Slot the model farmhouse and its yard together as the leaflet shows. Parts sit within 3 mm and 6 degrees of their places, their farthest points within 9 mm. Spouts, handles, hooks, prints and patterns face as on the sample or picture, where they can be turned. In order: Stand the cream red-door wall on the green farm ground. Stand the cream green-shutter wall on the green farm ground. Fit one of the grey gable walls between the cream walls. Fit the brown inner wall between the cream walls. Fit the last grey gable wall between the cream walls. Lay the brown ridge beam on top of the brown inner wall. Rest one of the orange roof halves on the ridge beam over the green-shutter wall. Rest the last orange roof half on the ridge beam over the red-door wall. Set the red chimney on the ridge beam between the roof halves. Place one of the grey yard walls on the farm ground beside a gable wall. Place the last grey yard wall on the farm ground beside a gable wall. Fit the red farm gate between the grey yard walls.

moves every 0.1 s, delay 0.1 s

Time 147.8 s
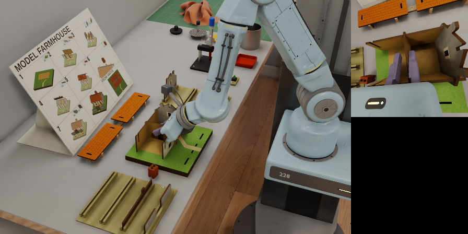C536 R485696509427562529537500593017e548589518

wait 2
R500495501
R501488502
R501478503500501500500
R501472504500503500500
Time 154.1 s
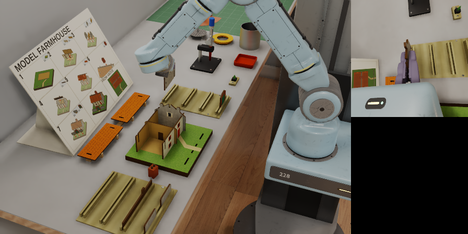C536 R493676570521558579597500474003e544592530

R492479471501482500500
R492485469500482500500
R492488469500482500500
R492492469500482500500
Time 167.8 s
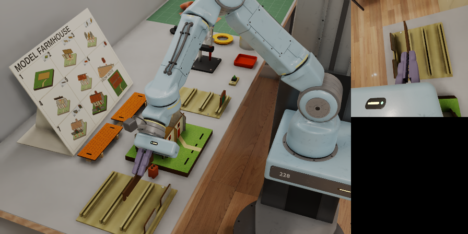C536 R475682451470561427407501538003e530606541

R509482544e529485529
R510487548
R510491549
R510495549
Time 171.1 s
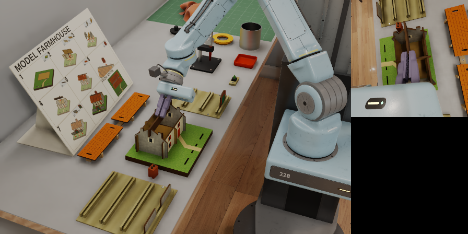C536 R486681506470561426407500537003e558601576

R500506500
R500504500
R500501500
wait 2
R500501500500500500511
hold
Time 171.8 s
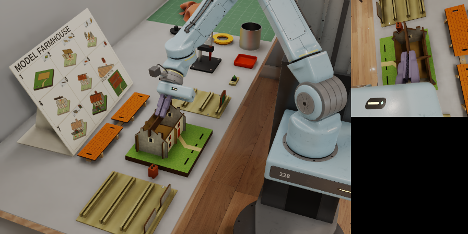C536 R486682507470561426407500538007e558601576

hold
hold
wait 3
R499495500
R498489501
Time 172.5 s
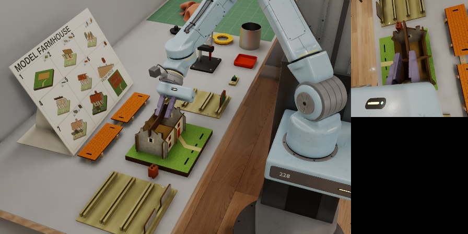C536 R486682506470561426407500537017e558600576

R497482501
R495479501
R485485501
R472494502500500500540
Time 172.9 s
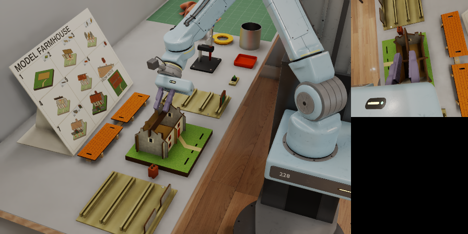C536 R485675507470561426407500537017e561597572

R460502504500500500540
R453506505500501500540e466521498
R450509505500501500537
R450511505
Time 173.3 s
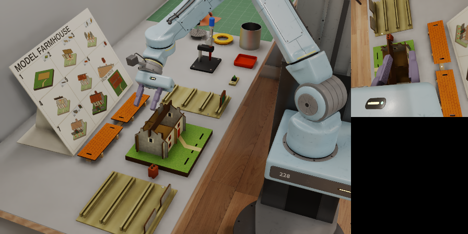C536 R466675508470561427407500538052e546604569

R450514505500500500500
R453518506
R461522505e467528490
R467527503
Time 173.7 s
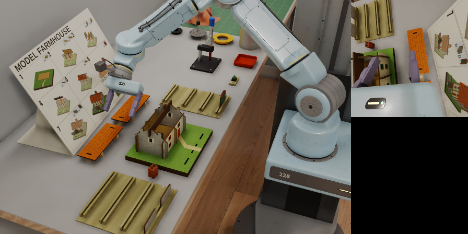C536 R445682510471561426407501537069e530617565

R478527502
R487525502
R494517501
R498510500
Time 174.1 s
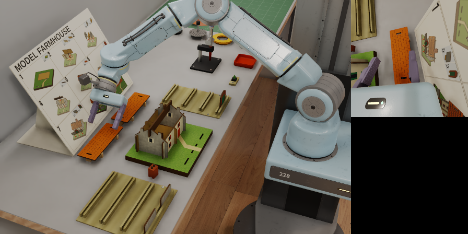C536 R437693511471561427407501537069e523626564

R500505500
R501504500
hold
hold
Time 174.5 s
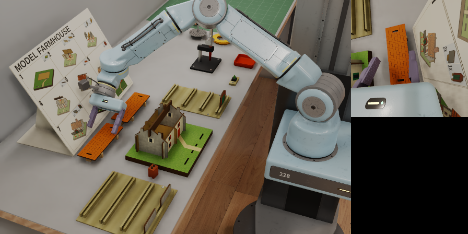C536 R436696511470561427407500538069e523627564

hold
R499503498
R499507495
R499512493
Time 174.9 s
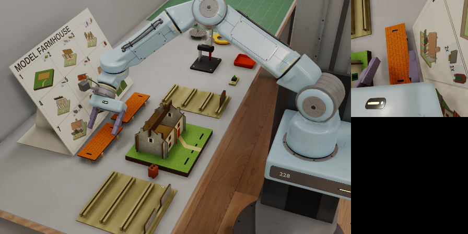C536 R436697510470561427407500538069e523627564

R499514492
R500512494
R501508496
R501503499
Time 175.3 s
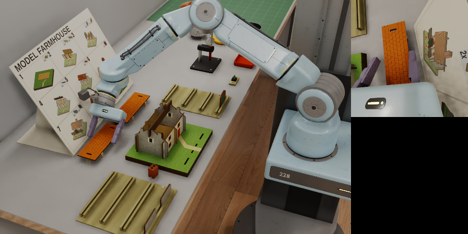C536 R436702507470561427407500538069e521630563

R501501499
hold
hold
R500500500500500500460
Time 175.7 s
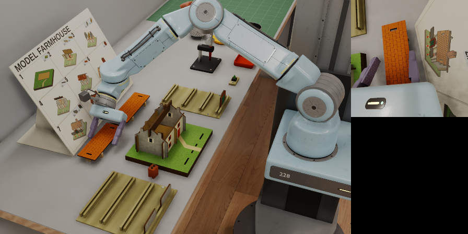C536 R437703507470561427407500538069e520630563

R500500500500500500460
R500500500500500500460
R500500500500500500460
R500500500500500500490
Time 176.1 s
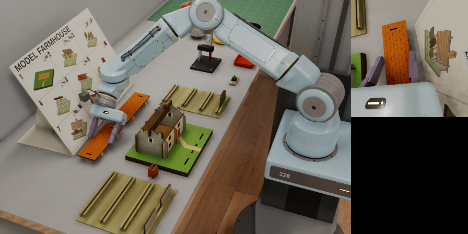C536 R437703507470561427407500538056e520630563

R500500500500500500490
R500500500500500500490
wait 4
R501494500500500499500
R503487501499500498500
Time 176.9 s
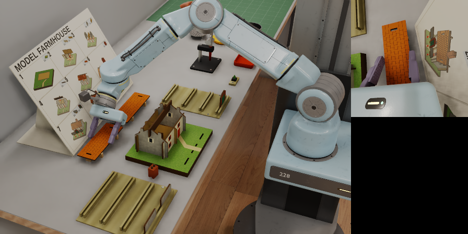C536 R437702507470561427407501538056e521629563

R513482502498500495500
R523480503496500490500
R532479503494500486500e518482509
R538481504493500484500
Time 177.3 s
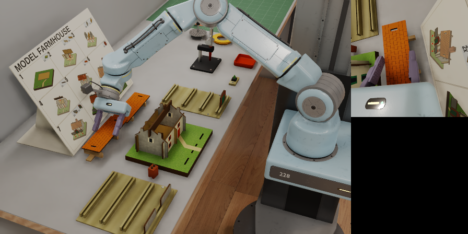C536 R444694508477561424408512538056e527622564

R541482504492500483500
R541482504492500482500
R539482504493499483500
R537484504493499484500
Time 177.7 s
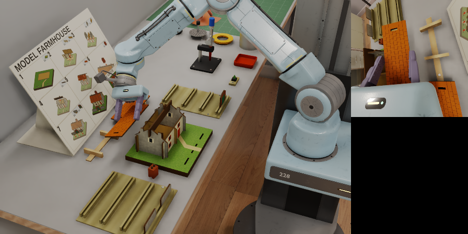C536 R459687510490557419414536536056e533616567

R530489503494500487500e514493510
R523494502495500490500
R515501501497500493500
R508504500498500496500
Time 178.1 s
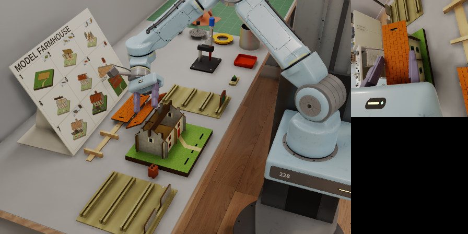C536 R473682512501551414423556532056e540612571

R504504501
R501502501
R500501500
hold
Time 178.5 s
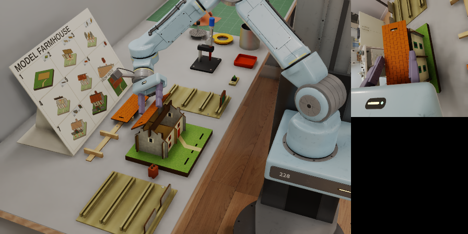C536 R475683512503550413425558531056e540612572

hold
hold
R500502500
R500505500500499501500
R500505500
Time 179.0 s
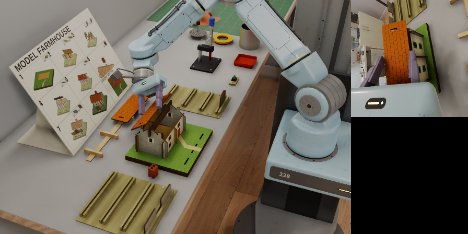C536 R475684512503550413424558530056e539613572

R500504500
R501504500
R500503500
R500502500
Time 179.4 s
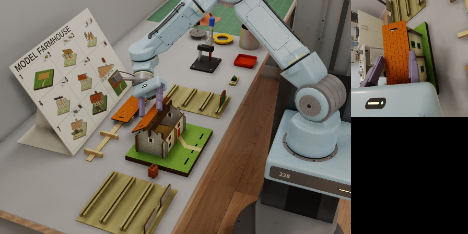C536 R475686512503550413424558530056e539613572

R500502500
R500504500
R500504500
R500503500
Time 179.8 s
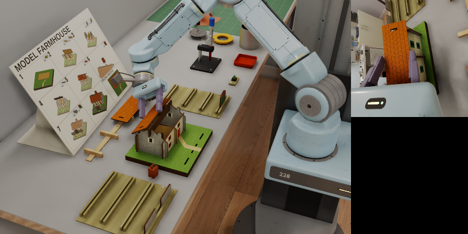C536 R475687512503550413424558530056e538614572

R500503500
hold
hold
R500501500
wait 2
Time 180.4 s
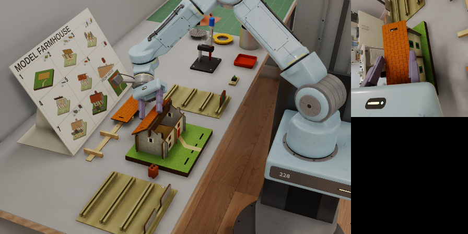C536 R475688512503549413424558530056e538615573

R500501500501500500510
R500501500501500500509
hold
hold
R499499500
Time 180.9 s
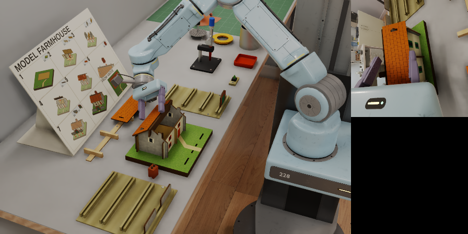C536 R475688512503550413424558530065e538614573

R497497501
R501492500
R509487496
R515486494
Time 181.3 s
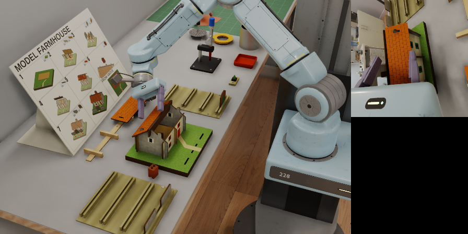C536 R475686512503550413424558530065e540612572

R515488494
R511493495
R505502497
R501507500499500499500
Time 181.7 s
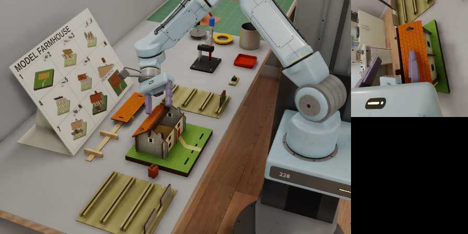C536 R480681510503550413424557531065e543608571

R500507501e498506506
R500504500500500500500
R499502500
R500501500
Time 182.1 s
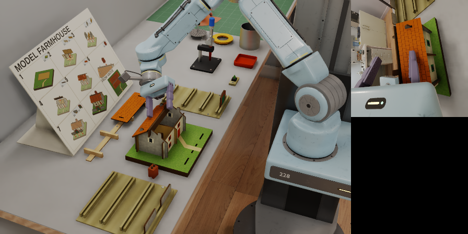C536 R480684509503549413424558530065e542610572

R500499500
R500497500
hold
hold
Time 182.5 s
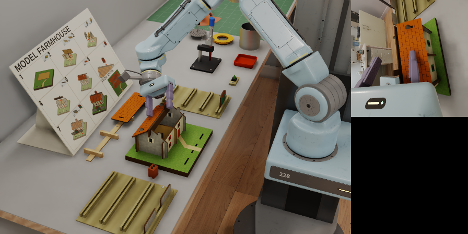C536 R480683509503549413424558530065e543609572

hold
R498496501
R495491503
R493489508501500502500
R492491515502500505500
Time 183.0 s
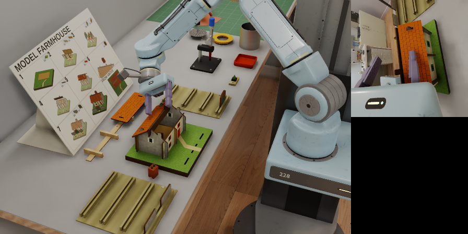C536 R479681510503549413424558530065e543609571

R487499525504500509500
R482507535505500513504
R477513541506500515500e500512515
R476514544507500516500e499515517
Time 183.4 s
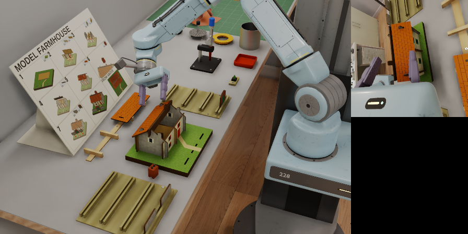C536 R472681523495555416416543534068e544611575

R476515545507500516500e499515516
R476515545507501516500e498516515
R477514543507501515500e498517515
R479514539507500514500
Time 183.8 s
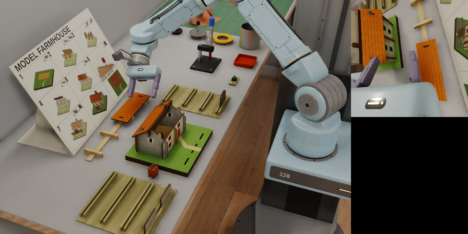C536 R461688542480560422409518537069e543618582

R484513529505500511500
R489513520503500507500
R494512512502500504500
R497509506
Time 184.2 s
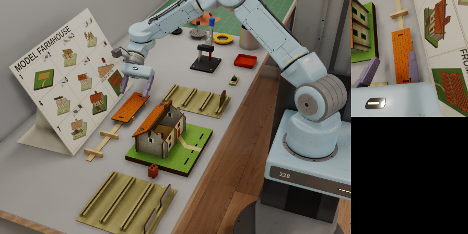C536 R455694554472561426407502537069e541624586

R499505502500501501500
hold
hold
hold
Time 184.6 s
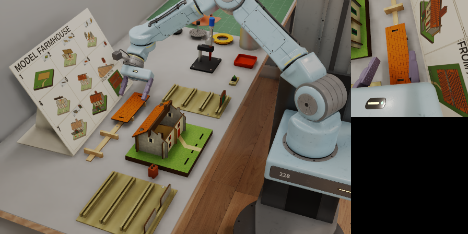C536 R454696555470561426408500538069e541625587

hold
hold
R500500499
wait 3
R499503497
R498507495
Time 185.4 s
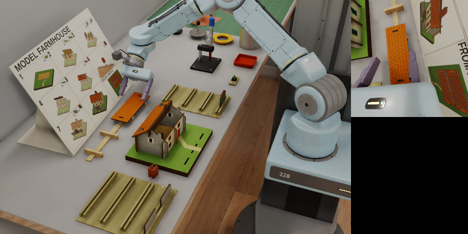C536 R454696555470561426408500538069e541625586

R498512493
R499513492
R500511493
R501507496
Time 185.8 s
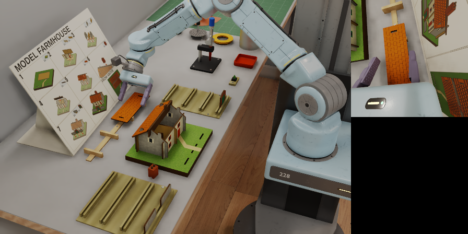C536 R454701551470561426407501538069e539627586

R502504499
hold
hold
R500499499500500500460
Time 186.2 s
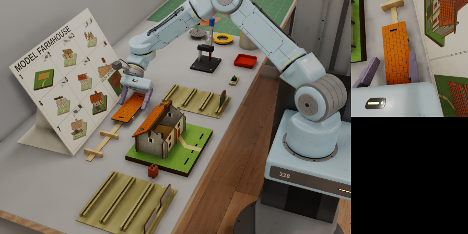C536 R454702551470561426408501538069e539627586

R500499499500500500460
R500500500500500500460
R500500500500500500460
R500500500500500500490
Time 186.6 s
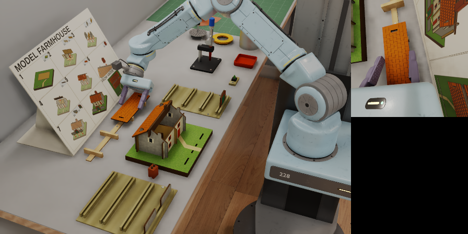C536 R454702551470561426407501538057e539627586

R500500500500500500490
R500500500500500500490
hold
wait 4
Re495495491
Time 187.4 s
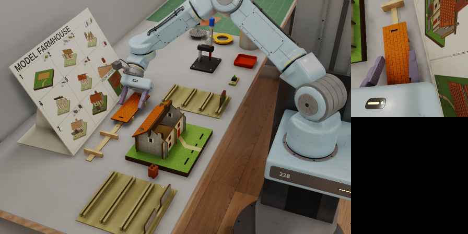C536 R454702551470561426407501538056e539627586

Re492489483
Re490489481
Re490491482
Re491492482
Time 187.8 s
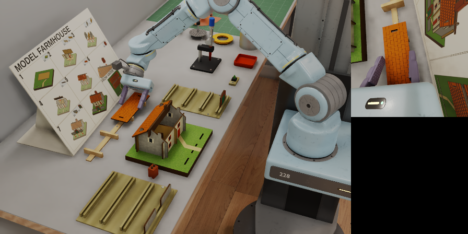C536 R454702551470561426407501538056e536623579

Re490492481
R500500500e490493480
Re490495480
Re490496480
